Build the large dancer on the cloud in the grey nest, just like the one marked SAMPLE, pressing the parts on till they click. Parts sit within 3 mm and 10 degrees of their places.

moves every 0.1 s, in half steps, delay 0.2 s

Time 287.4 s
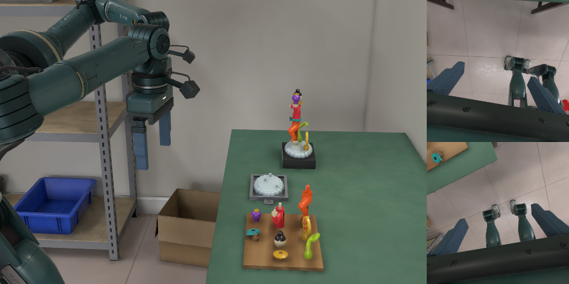C522 R469608501501600500473500404110e424565441 L460619593499600500473500404110e414560652

hold
B501501500
B503504501
B505508503
B508513505
B511517507
B513521508
B516525509
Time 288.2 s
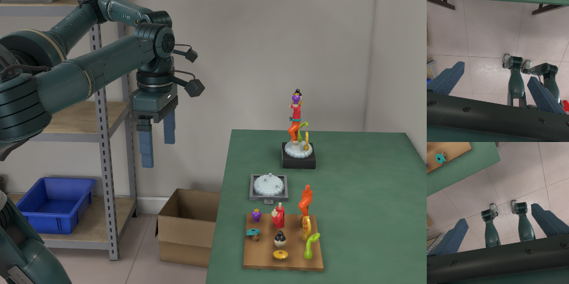C522 R471608504501600500474500403110e427565444 L462619596499600500474500403110e416560655

B518528510
B520531511
B521533512
B522536512
B523537513
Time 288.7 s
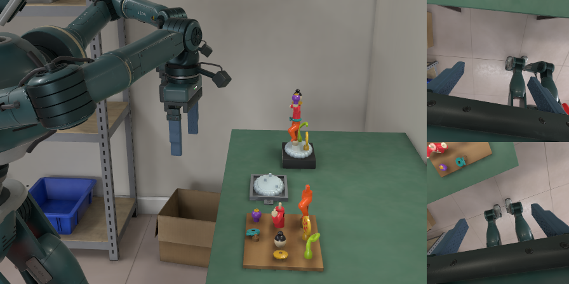C522 R484608519501600500477500403110e442565457 L472619611499600500477500403110e423560668

B524539514
B525540515
B525540514
B525540514
B525539514
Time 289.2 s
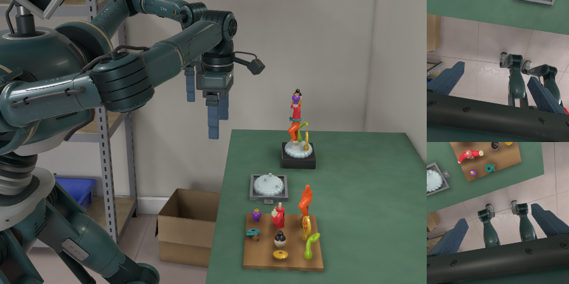C522 R501608541501600500482500402110e463565477 L485619632499600500482500402110e434560687

B524538514
B523536513
B522534513
B521532512
B519530511
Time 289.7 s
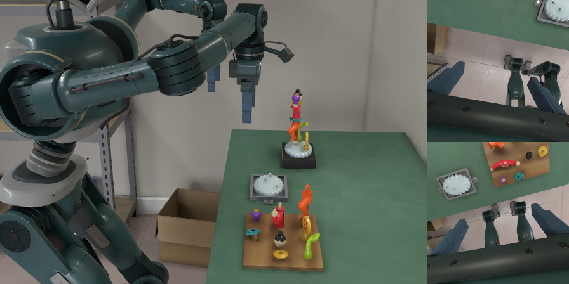C522 R518608565501600500487500401110e483565499 L497619655499600500487500401110e443560707

B516526509
B514523508
B512519506
B510515505
B507510504
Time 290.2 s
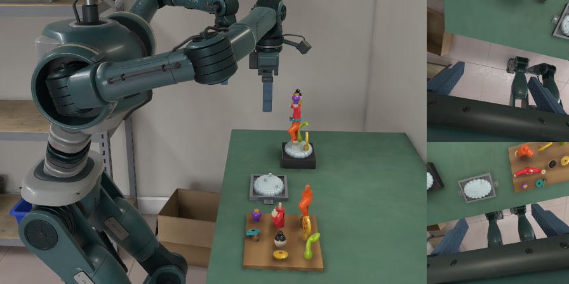C522 R530608583501600500491500400110e497565515 L505619672499600500491500400110e450560722

B504506503
hold
hold
hold
R508518483500498500500
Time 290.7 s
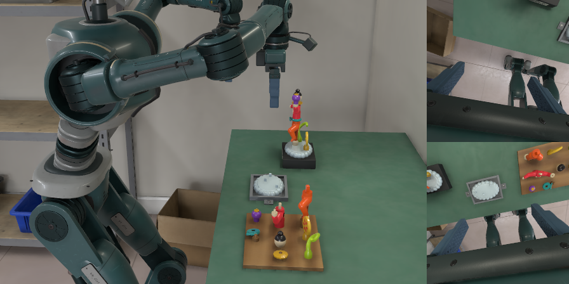C522 R534608589501600500492500400110e502565521 L508619678499600500492500400110e452560727

R516538466500496500500
R524558449500494500500
R530570438500492500460
R532576435500490500460
R534576434500490500460
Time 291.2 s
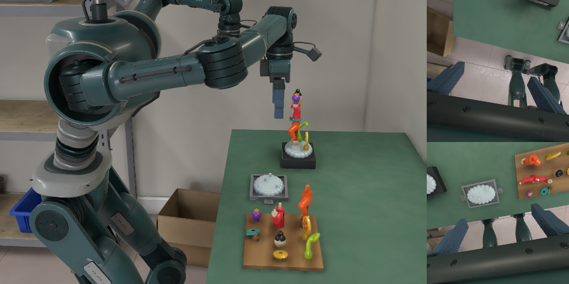C522 R537615582501600500495500400110e501569516 L508619677499600500492500400110e452560726

R533576432500490500460
R533576432500490500460
R533576432500492500460
R530572436499492498500
R525560446499492498500
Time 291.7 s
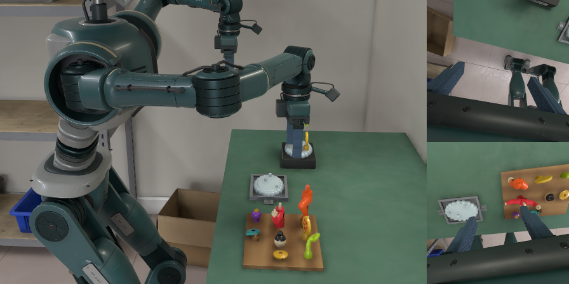C522 R546635565500600500504500400071e499580506 L508619677499600500492500400110e452560727

R519542462
R512522481500498500500
R503508493
hold
hold
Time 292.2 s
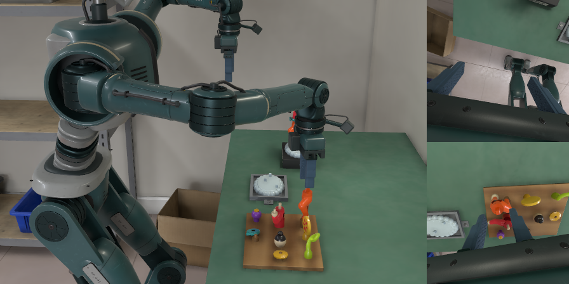C522 R552648553501600500509500400040e496587501 L508619677499600500492500400110e452560727

R501518502
R503536501502500499500
R501540502
R500528500
R501516502
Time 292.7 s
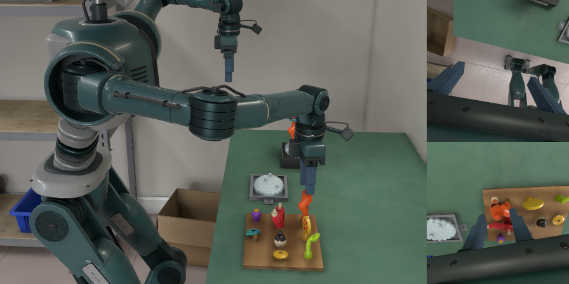C522 R552653553501600501509501400040e497589502 L508619678499600500492500400110e452560727

hold
hold
R500498500500500500460
hold
hold
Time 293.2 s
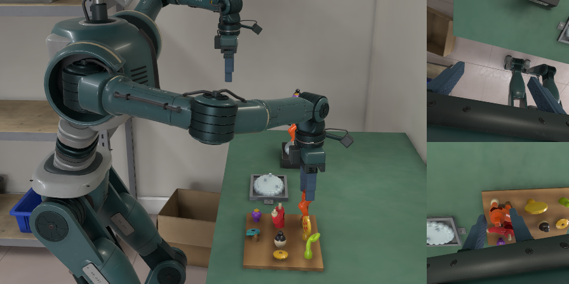C522 R552656553501600501509501400040e497591502 L508619678499600500492500400110e452560727

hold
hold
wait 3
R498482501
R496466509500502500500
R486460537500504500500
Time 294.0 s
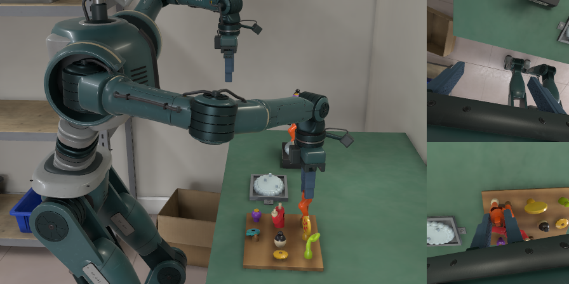C522 R552656553501600501509501400022e497590502 L508619678499600500492500400110e452560727

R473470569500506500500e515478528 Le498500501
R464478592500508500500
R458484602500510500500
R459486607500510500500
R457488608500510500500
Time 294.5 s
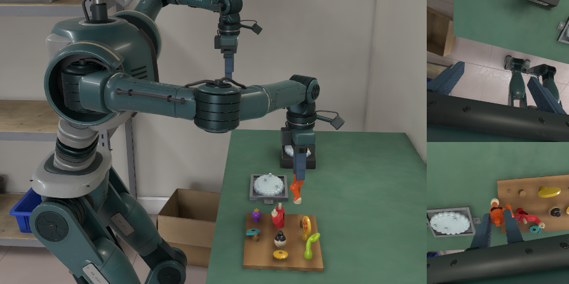C522 R547648566501600501505501400022e499586507 L508619678499600500492500400110e452560727

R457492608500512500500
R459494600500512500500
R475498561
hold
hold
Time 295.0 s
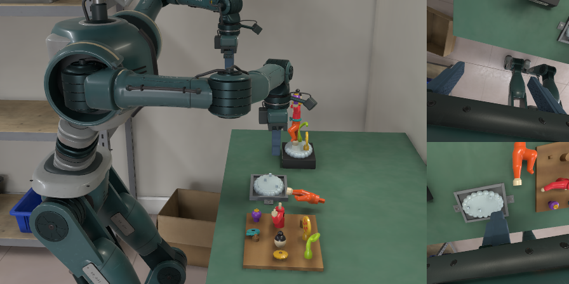C522 R536645593502600500495500400000e505585524 L508619678499600500492500400110e452560726

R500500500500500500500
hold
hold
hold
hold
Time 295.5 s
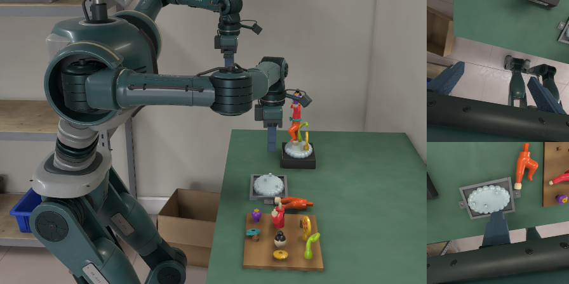C522 R534645596502600500494500400000e506585526 L508619678499600500492500400110e452560726

R512512485504504507500
R526526469510506512538
R539542454515510519500
R547548447517512523500
R552552441519514526500
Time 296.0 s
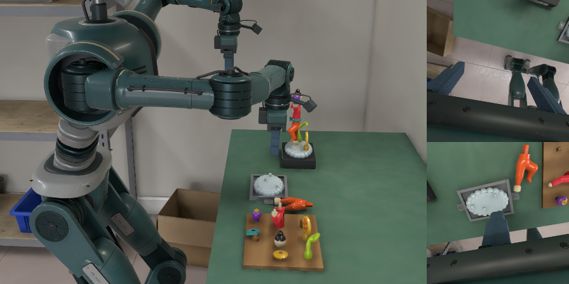C522 R537648593497600503492503400003e505587524 L508619678499600500492500400110e452560727

R554552440519514526500
R551550442518514524500
R548548446517512523500
R542540454515510519500
R531530466510508515500
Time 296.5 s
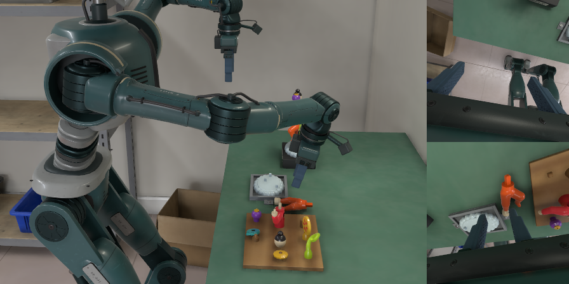C522 R550661578476595521478516404038e503599522 L508619677499600500492500400110e452560727

R517516482504506507500
R507506493501502502500
hold
hold
R493514507501500497500
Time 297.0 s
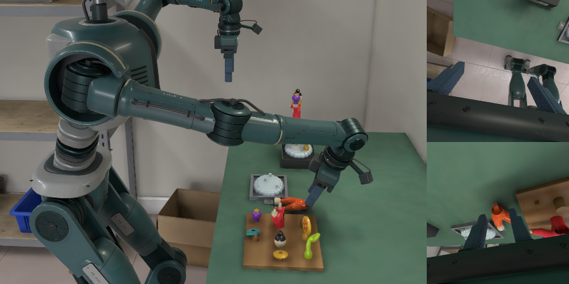C522 R557667571467589531470521407038e504604533 L508619678499600500492500400110e452560726

R487526513501500494500
R486530511
R491524508
R496514505
hold
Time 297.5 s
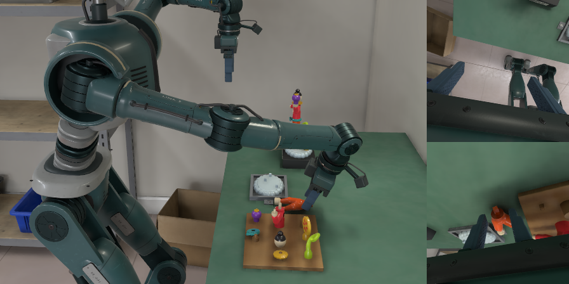C522 R555671573469590531471522407038e503606529 L508619677499600500492500400110e452560726

hold
R498500501500500500462
hold
R500500500
hold
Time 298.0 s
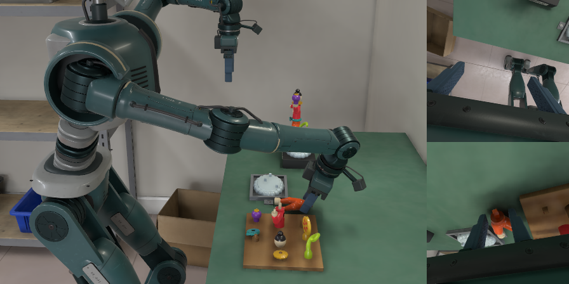C522 R555673573469590531471522407032e503607529 L508619677499600500492500400110e452560727

hold
hold
R500482500499500498500
R502466499498500497500
R503456498494502487500
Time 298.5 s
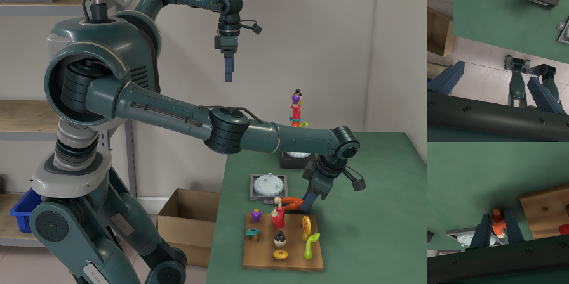C522 R554673573469590531470522407024e503607529 L508619678499600500492500400110e452560727

R503454501489502479500
R500452504486504471500
R498452508484504467500
R494456513484504467500
R492458517484504467500
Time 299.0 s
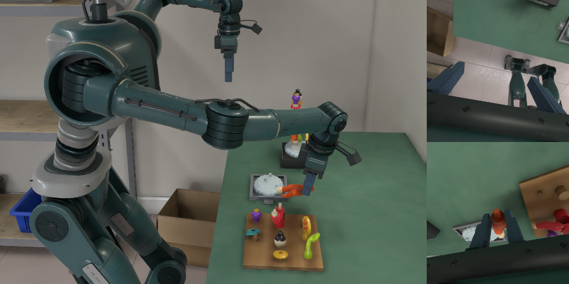C522 R555661574487596523472519406024e502600518 L508619678499600500492500400110e452560727

R487464520484504467500
R486470523484504467500
R483476525483504466500
R481478529483504466500
R477480534483504466500
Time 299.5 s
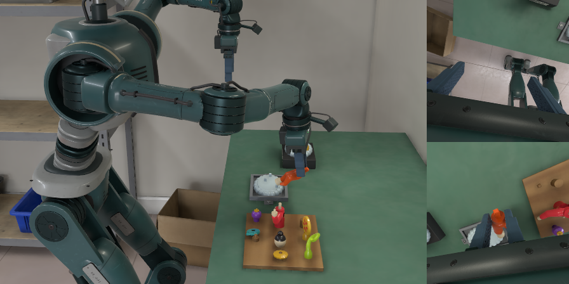C522 R552652578517598508473513405024e501590511 L508619677499600500492500400110e452560727

R475482535483506466500
R470486538484506467500
R469488541482504469500
R469492541481504467500
R470492538483504466500
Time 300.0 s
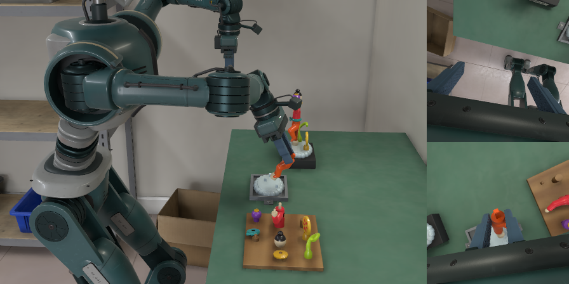C522 R545647588547588492472507404024e504583518 L508619677499600500492500400110e452560726

R472492534483504466500
R477492531483504466500
R478492528483504466500
R478494528484504467500
R473500532486504474500
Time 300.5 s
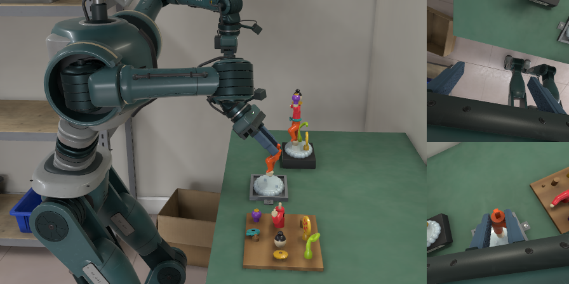C522 R538645597571567478469501405024e507582537 L508619677499600500492500400110e452560726

R470508535490504480500
R480516525492502488500
R492520510
R498514501
hold
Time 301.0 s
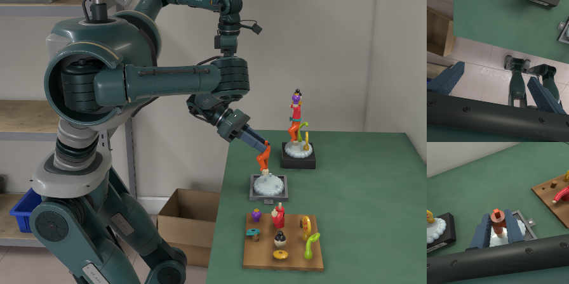C522 R532647604581550469466497406024e505586555 L508619678499600500492500400110e452560726

hold
hold
R502506499
R502512499
R502516499
R500516500
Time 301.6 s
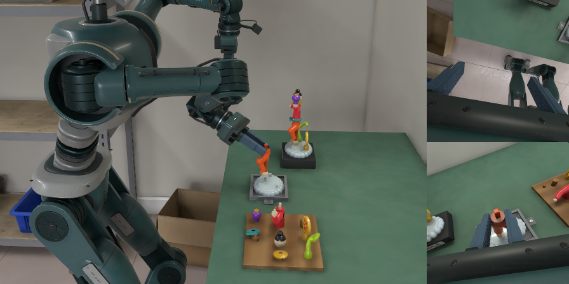C522 R532649604581550469466497406024e505587556 L508619678499600500492500400110e452560727

R500516500
R500516500
R500518500
R500524500501500502500
hold
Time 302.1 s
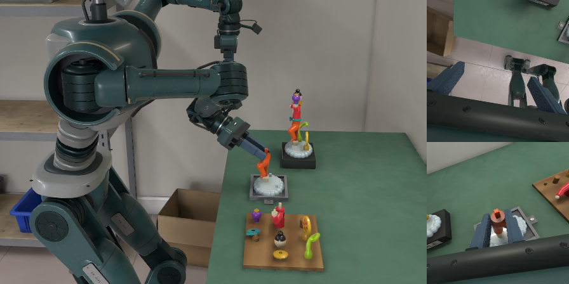C522 R532652604582549469466497406024e505589557 L508619677499600500492500400110e452560727

R500524500
hold
hold
R500512500
R500504500503500508513
R500502500
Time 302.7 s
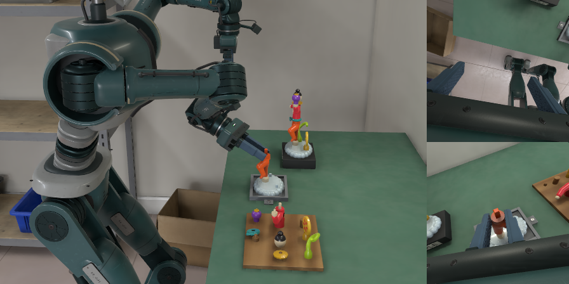C522 R532652604582547469466498406024e505590558 L508619677499600500492500400110e452560727

hold
hold
hold
hold
R477486508
R454474513
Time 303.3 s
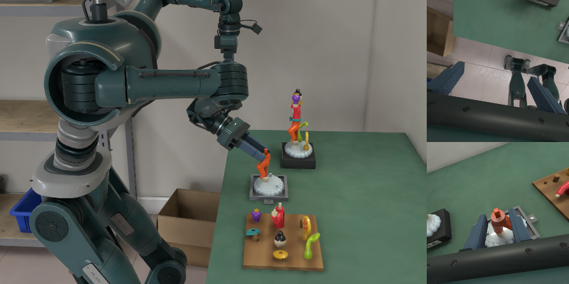C522 R532653604581550469466498406037e505589557 L508619678499600500492500400110e452560726

R443474496509508506500e500478504
R450486470517520513500e503466486 Le501504502
R469498456523526514500e506470468 Le499502503
R483508454524528515500e508474457
R490514452525528517500e507470451
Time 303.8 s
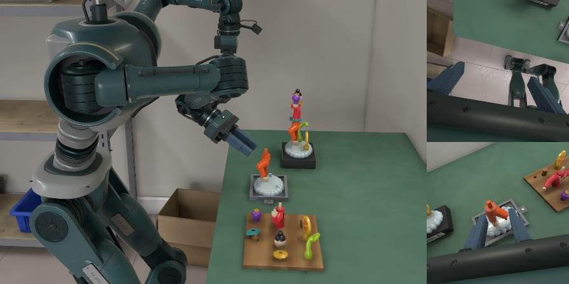C522 R522648603577556468460502408037e505585557 L508619678499600500492500400110e452560727

R493514448525528517500e503462448
R496518441525528517500e502478432
R497518436524528515509
R498520430524526515500
R499522427523526518500
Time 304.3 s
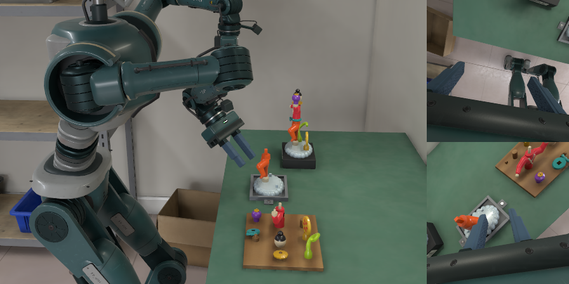C522 R519651589559573466438514423037e506577544 L508619678499600500492500400110e452561727

R499522427523526518500
R499520427524526515500
R499520427524528515500
R500520429524528515500
R500520433525526517500
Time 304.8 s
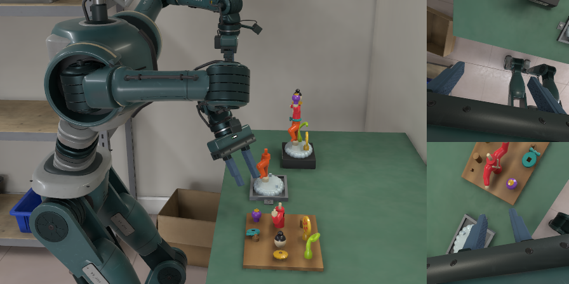C522 R519657570539588472420518444043e503580516 L508619678499600500492500400110e452560727

R501518438525526517500
R500518443524526515500
R498518449524526515500
R498518452522526517500
R500518452521524515500
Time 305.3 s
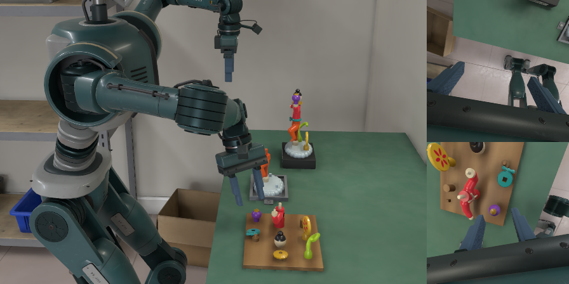C522 R519662553520597486406515469046e490584492 L508619677499600500492500400110e452560727

R500522452516518511500
R503526456509512506500
R502518473504506502500
hold
hold
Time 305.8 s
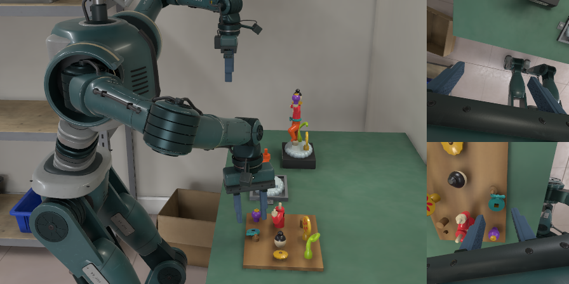C522 R519666542508600500401508488046e478587480 L508619677499600500492500400110e452560727

hold
R502514499499500503500
R503528501500500504500
R503532501
R503524501
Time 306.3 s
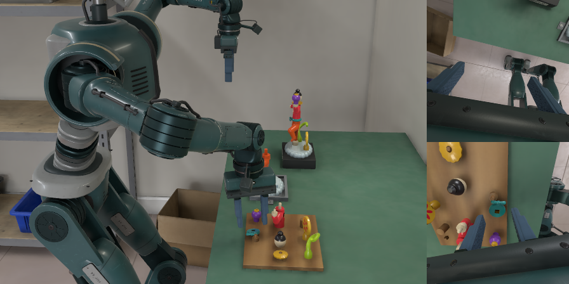C522 R519669540507600500401507490046e478588480 L508619678499600500492500400110e452560727

R502512499e506498506
Re505492504
R500500500
R498500501500500500460
R500500500500500500460
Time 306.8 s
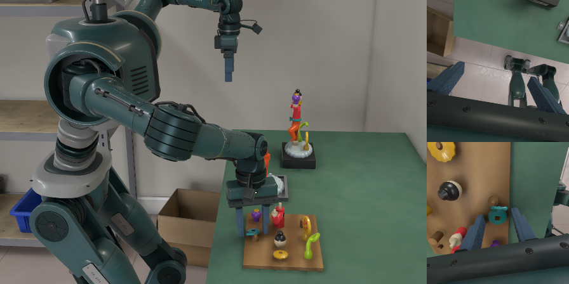C522 R520674540506600501401506490046e479589481 L508619678499600500492500400110e452560727

R500500500500500500460
R500500500500500500467
hold
hold
hold
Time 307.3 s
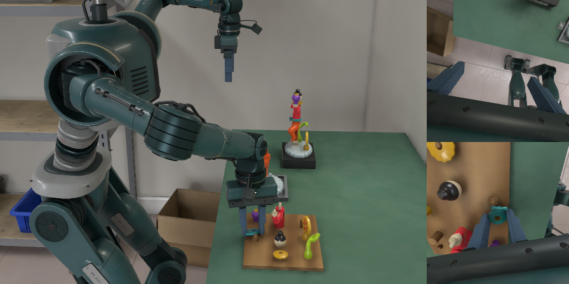C522 R520674540506600501401506490029e479589481 L508619678499600500492500400110e452560727

hold
R501484502500504500500
R503466508500508500500
R507452529502516499500
R510450548503526498500
R511458555506532498500
R508472547506534498500
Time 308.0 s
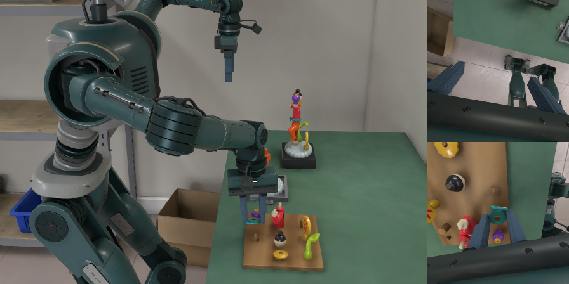C522 R521667544507600501400507498029e480587481 L508619677499600500492500400110e452560727

R509478544505536497500
R511478547507536496500
R513476554507536496500
R512476556508536497500
R513476561506536498500
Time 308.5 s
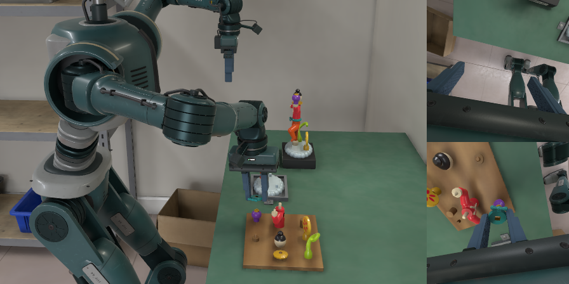C522 R523659557510599504405508530029e486586487 L508619678499600500492500400110e452560727

R512476564505538497500
R514474567507538496500
R513474565507536496500e531490549
R513474565508536497500e529486550
R515476564507536496500
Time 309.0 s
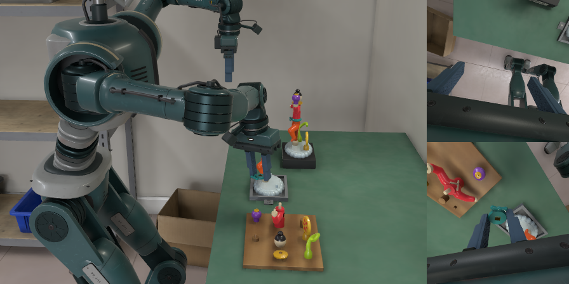C522 R526653573514599506421508560029e494585498 L508619678499600500492500400110e452560727

R513478561505536497500
R512480556506536498500
R511482550508536497500
R508484547507536496500
R509486544505536497500
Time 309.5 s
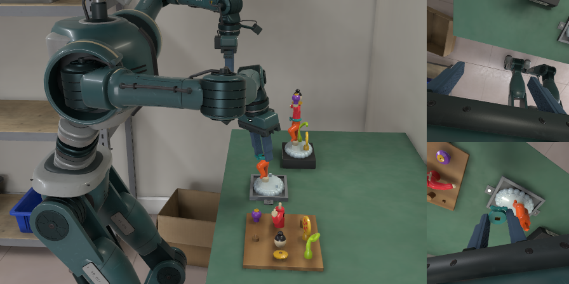C522 R529647589518598507445505583029e501583512 L508619678499600500492500400110e452560727

R510488541505536497500
R510492546505528497500
R509496551503518498500
R506506536
R502516515
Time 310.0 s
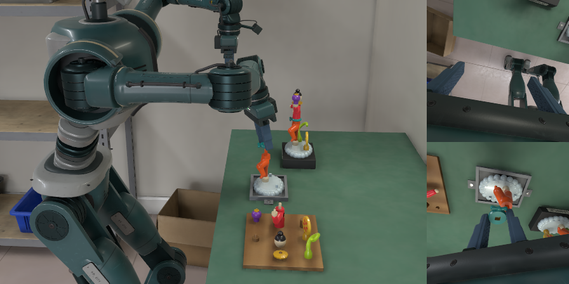C522 R532643601523597505471502596029e505582523 L508619677499600500492500400110e452560727

R500514500502502499500
hold
R500500500500500500500
hold
hold
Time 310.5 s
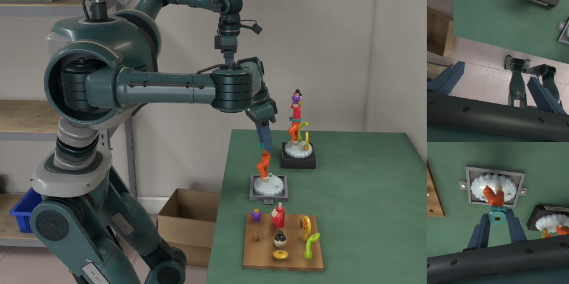C522 R532646604523597505474501597029e506584527 L508619677499600500492500400110e452560727

hold
R500504500
R500510500
R500514500
R500512500
R500512500
R500512500
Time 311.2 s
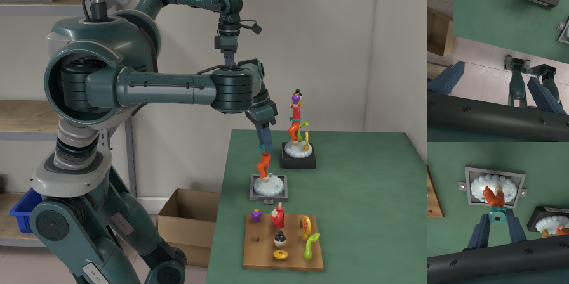C522 R532647604523597505474501596029e506585528 L508619678499600500492500400110e452560727

R500512500
R500512500
R500512500
R500510500
hold
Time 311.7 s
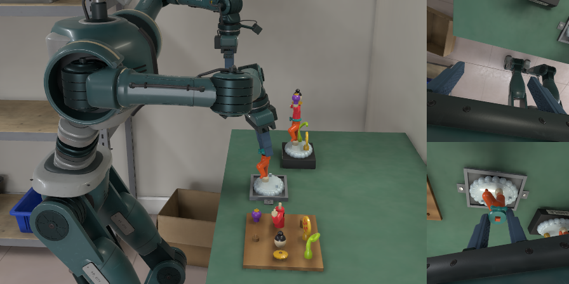C522 R532650604523597505474501596029e506586528 L508619677499600500492500400110e452560727

hold
R500502500500500500513
hold
R500502500
hold
